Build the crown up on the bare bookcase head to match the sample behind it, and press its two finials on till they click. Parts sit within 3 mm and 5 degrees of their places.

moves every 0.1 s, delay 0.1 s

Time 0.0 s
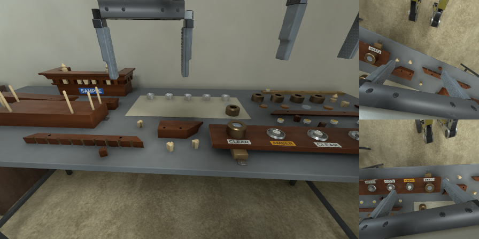C530 R555514322500600500401500487110e593483266 L485521320500600500401500487110e433483273 E492530

hold
R500498500 L500498500
R500493500e500493500 L500493500e500493500
R500486500e500485500 L500486500e500485500
R500479500e500480500 L500480500e500480500
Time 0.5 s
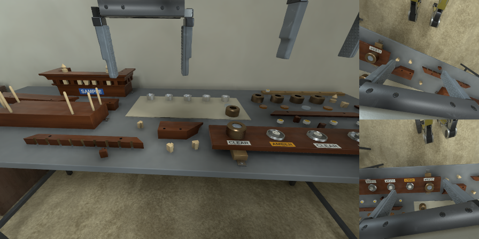C530 R555514322500600500401500487110e593483266 L485521320500600500401500487110e433483273 E492530

R500475500e498478500 L500475500e502479500
R500476500e498478500 L500475500e502479500
R500479500e500479500 L500479500e500480500
R500479500e500480500 L500480500e500480500
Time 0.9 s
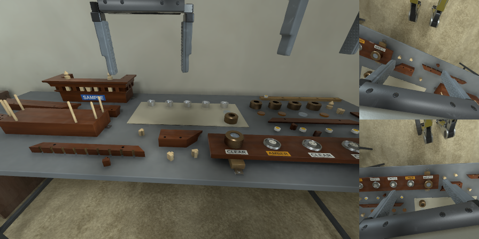C530 R555512322500600500401500487110e592483266 L485519320500600500401500487110e433483273 E492530

R500481500e501481500 L500481500e500480500
R500481500e500480500 L500480500e500480500
R500481500e500480500 L500481500e500480500
R500481500e500480500 L500481500e500480500
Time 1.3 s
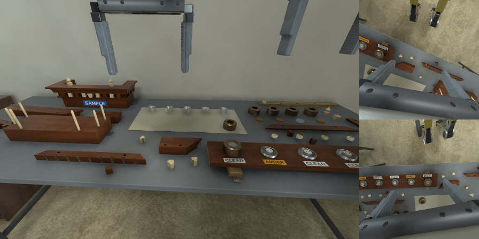C530 R555512322500600500401500487110e592483266 L485519320500600500401500487110e433483273 E492530

R500481500e501480500 L500481500e499480500
R500480500e501480500 L500481500e499480500
R500483500e502481500 L500484500e498480500
R500490500e502486500 L500489500e498485500
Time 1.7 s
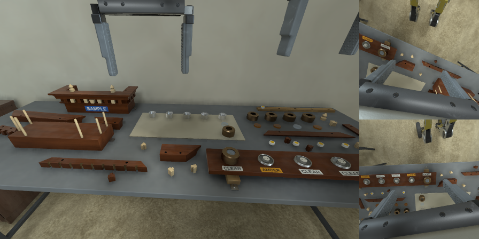C530 R555513322500600500401500487110e593483266 L485520320500600500401500487110e433483273 E492530

Le499493501
hold
hold
hold
hold
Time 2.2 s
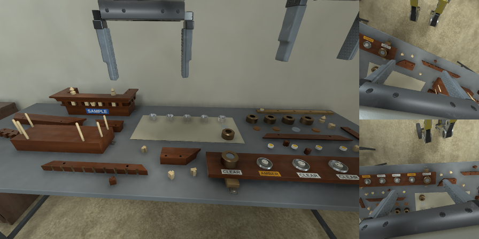C530 R555514322500600500401500487110e593484266 L485521320500600500401500487110e433483273 E492530

E488501
E461502
E430504
E408506
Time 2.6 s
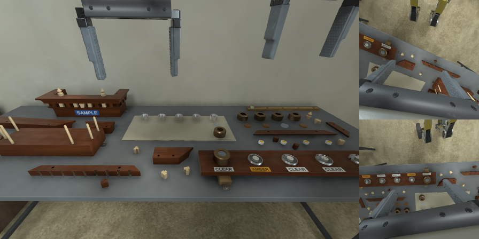C531 R542514329500600500403500474110e588483279 L473521318500600500403500474110e428483264 E485531

E407506
E427505
hold
hold
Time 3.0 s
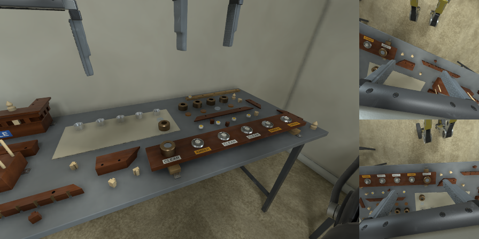C532 R507514339500600500418500443110e566483306 L445521305500600500418500443110e420483239 E465532

hold
hold
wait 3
E506500
E526500
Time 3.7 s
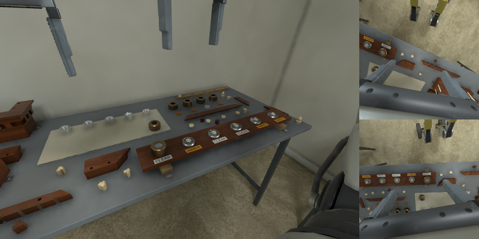C532 R505514339500600500419500442110e565483307 L444521304500600500419500442110e420483238 E464532

E557501
E590502
E617502
E634502
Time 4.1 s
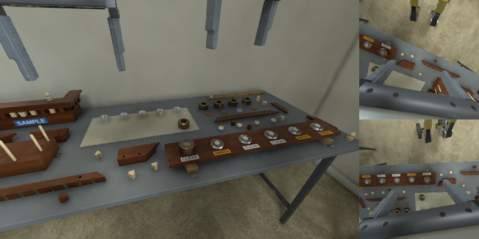C532 R539514331500600500404500471110e586483281 L470521317500600500404500471110e427483262 E483532

E639502
E630502
E607502
E574501
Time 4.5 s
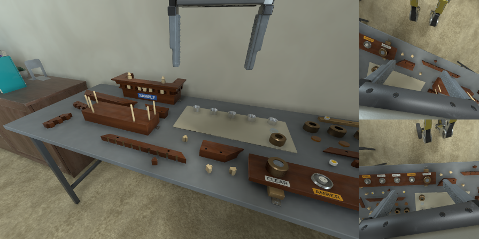C533 R587513292500600500404500528110e600483225 L522520318500600500404500528110e455482296 E516533

hold
hold
hold
hold
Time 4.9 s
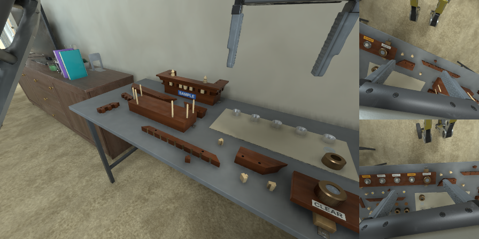C533 R595513279500600500409500541110e598483211 L534520314500600500409500541110e465482301 E524533

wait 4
L501500502501500499500
L503500505502500498500
L505500508504500496500
L508500511507500495500
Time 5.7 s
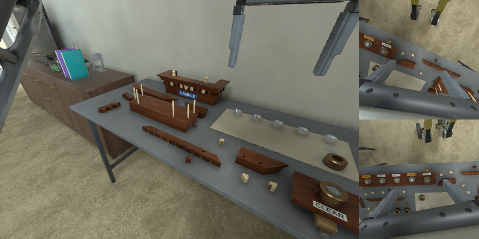C533 R595513279500600500409500541110e598483211 L535520315502600502409501541110e464482301 E524533

L510499515509500493500
L513498519510500491500
L515495522512501490500
L517492524514502489500
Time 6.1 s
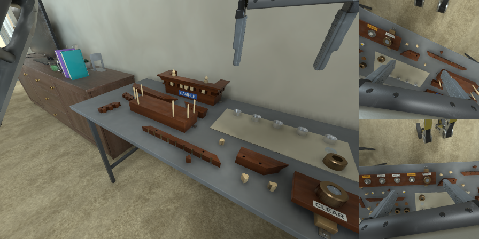C533 R595513279500600500409500541110e598483211 L539520323514598516409506541110e463482301 E524533

L519489525516503487500
L520485527517505485500
L522479527519506484500
L523474525521507484500
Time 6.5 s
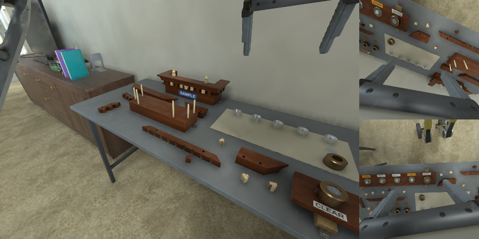C533 R595513279500600500409500541110e598483211 L548514334535586538414513549110e459482302 E524533

L524468522523509484500
L524462518525512483500e490502504
L524458512526514483500
L520455507527516484500
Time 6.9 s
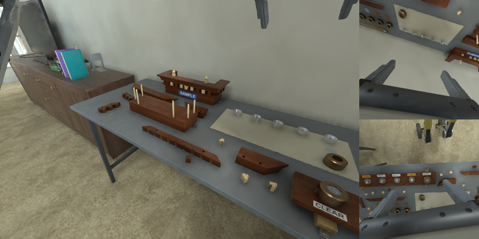C533 R595513279500600500409500541110e598482211 L559499343560557556426513567110e455482303 E524533

L512455505530516487500
L500460506532516490500
L492468505534516494500e473503504
L489476499534516497500e473503502
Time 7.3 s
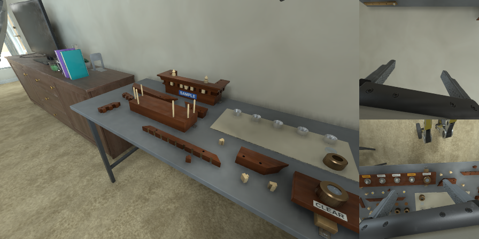C533 R595513279500600500409500541110e598482211 L562481346581518555446488583110e445484305 E524533

L491483488535518501500e474505503
L493490479537520504500e477508505
L494497472540522506500e480510506
L494507466542523507500
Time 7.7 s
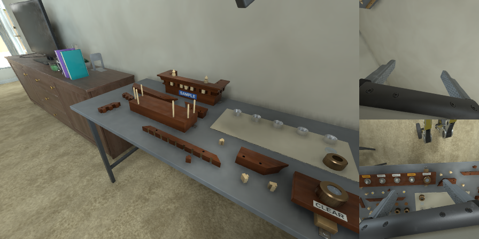C533 R595513279500600500409500541110e598483211 L558474339594495533471441576110e435487307 E524533

L492517464542523509500e484511507
L487528464541523511500e484510505
L482538466540523513500e484511504
L478547470539523513500e485512504
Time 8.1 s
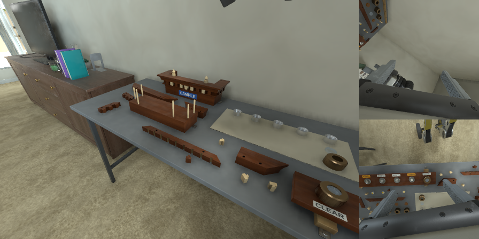C533 R595513279500600500409500541110e598483211 L553484323600501495502404529110e428492309 E524533

L473553476538523514500e485512504
L468558481536523516500e485511503
L463560488534522517500e486511502
L460561495532521518500e487511502
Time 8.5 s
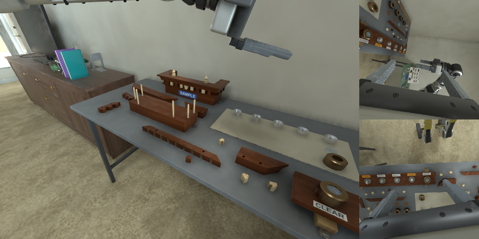C533 R595513279500600500409500541110e598483211 L540508314590533471524408468110e421497311 E524533

L457559502529520519500e488511502
L454555507526519520500e489510501
L452551511524518520500e489509500
L452546515522517520500e490509500
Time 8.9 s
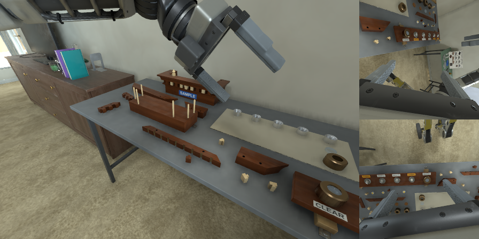C533 R595513279500600500409500541110e598482211 L521533315566569469529439426110e415502311 E524533

L452541517520515520500e490508500
L454534518517513519500e491507499
L456528518515512518500e492507499
L459523518513510517500e493507499
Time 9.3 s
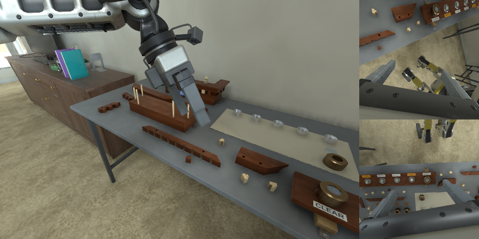C533 R595513279500600500409500541110e598483211 L500550323537591481523471407110e411506311 E524533

L462517517511508516500e494505499
L466513515509507514500e495505499
L471510513508506512500e496505500
L476508511506505511500e497504500
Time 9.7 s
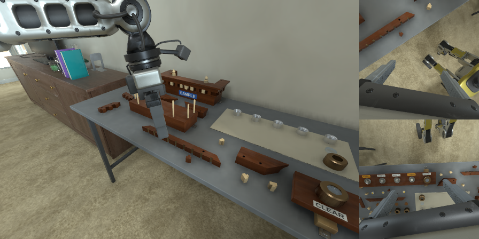C533 R595513279500600500409500541110e598482211 L483557330513599493515491402110e408508310 E524533

L480505509505503509500e498502500
L485503506504502507500e498502500
L491502504502502504500
L496501502501501502500
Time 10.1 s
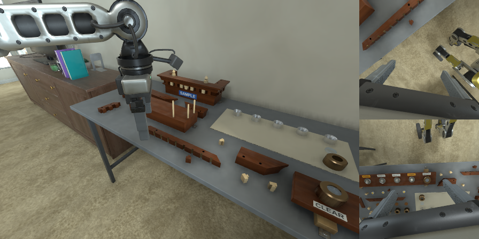C533 R595513279500600500409500541110e598483211 L476560333501600500511500401110e407510310 E524533

hold
hold
L500500500
hold
R501499499501502500500
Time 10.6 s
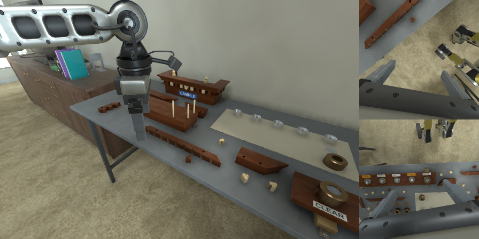C533 R595513279500600500409500541110e598483211 L475560334500600500510500401110e407510310 E524533

R502498497502504501500
R504498496502507502500
R505498495503509502500
R506497494504512502500
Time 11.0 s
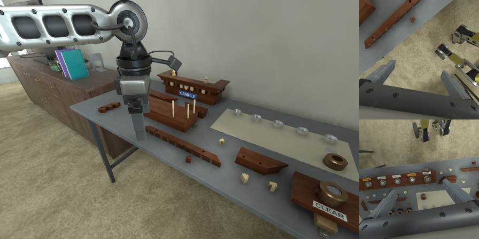C533 R596512277498600504413497550110e599483208 L475560334500600500510500401110e407510310 E524533

R507496492505514503500e500502483
R508496491506516505500e500503481
R508496490506518506500e502505479
R508497489507520507500e503507478
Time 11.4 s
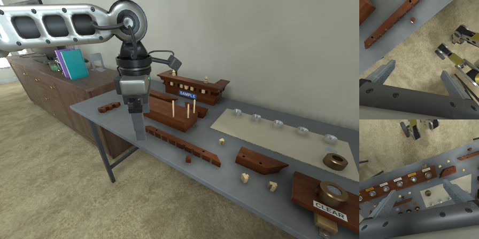C533 R599511273493599513428486568110e599485200 L475560334500600500510500401110e407510310 E524533

R509497488507521508500e503509476
R509497488508522510500e504512475
R508498489508524513500e505514475
R508499489508525515500e505516475
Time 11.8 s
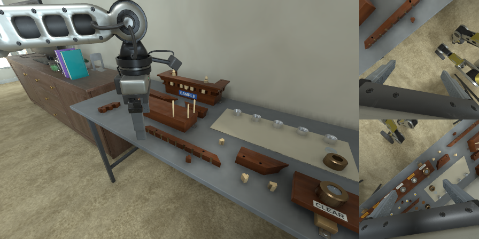C533 R603510268485595529459468585110e601490189 L475559334500600500510500401110e407510310 E524533

R507499490508525517500e505519475
R505500491507525519500e506522476
R503500492506525522500e507524478
R501500495506524525500e507526480
